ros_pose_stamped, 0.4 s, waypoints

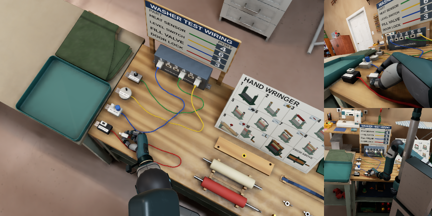R -114 566 15, -67 54 -51, 52 83 20, 5, tips 16 30 125, 17 56 126, 6 44 68. Base. Camera 3 245 1337, 3 31 -95, 99 -12 0
pose: {position: {x: -0.1137, y: 0.5659, z: 0.0154}, orientation: {x: -0.192, y: -0.846, z: -0.219, w: 0.446}}
gripper: {position: 0.0049}
thumb: {thumb_x: 0.0159, thumb_y: 0.0299, thumb_z: 0.1249}
index: {index_x: 0.0167, index_y: 0.0560, index_z: 0.1263}
middle: {middle_x: 0.0062, middle_y: 0.0437, middle_z: 0.0683}
base: {forward: 0.0000, left: 0.0000, turn_left: 0.000}

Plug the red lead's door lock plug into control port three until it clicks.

pose: {position: {x: -0.0839, y: 0.5951, z: 0.0498}, orientation: {x: -0.326, y: -0.789, z: -0.143, w: 0.501}}
gripper: {position: 0.0000}
thumb: {thumb_x: 0.0171, thumb_y: 0.0470, thumb_z: 0.1198}
index: {index_x: 0.0185, index_y: 0.0395, index_z: 0.1203}
middle: {middle_x: 0.0062, middle_y: 0.0437, middle_z: 0.0641}
